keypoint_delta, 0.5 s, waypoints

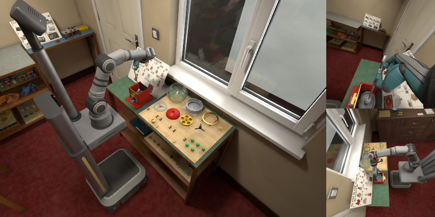R -211 807 1137, -39 90 -17, -40 0 92, 0, tips 15 29 90, 16 45 92, 6 37 54. Base. Camera 1920, 0 74 68, 100 0 0

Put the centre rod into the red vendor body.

R500506499t500504498i501496498m500500501
